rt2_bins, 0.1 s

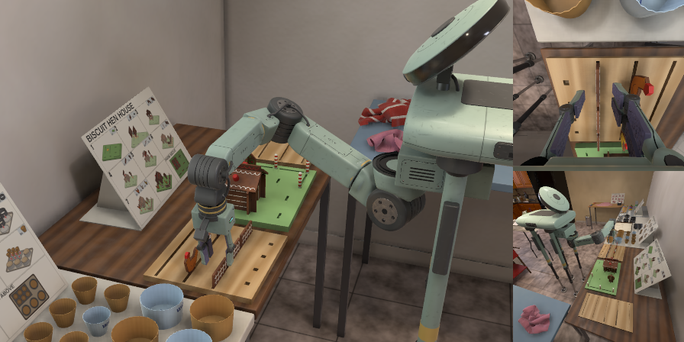R 601 229 82, 0 -17 -98, 100 -1 0, 45. Base. Camera 116 1370 926, 29 -85 -45, -95 -33 1

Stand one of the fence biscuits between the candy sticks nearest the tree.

0 128 128 119 128 128 128 159 128 128 128
